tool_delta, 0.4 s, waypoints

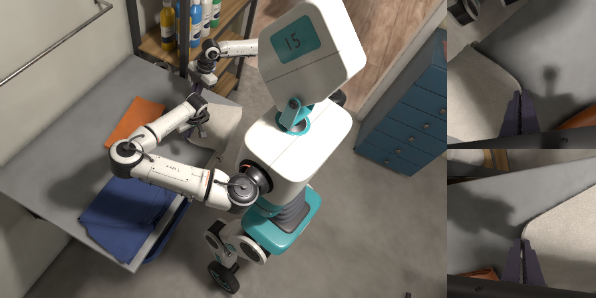R -14 997 898, -22 96 -16, 70 4 -71, 6. L -29 997 709, -12 97 20, -82 2 -57, 3. Base. Camera 1201, 10 83 55, 99 -12 0

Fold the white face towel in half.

R515483494508496516501 L460511507502494516497 B500500500
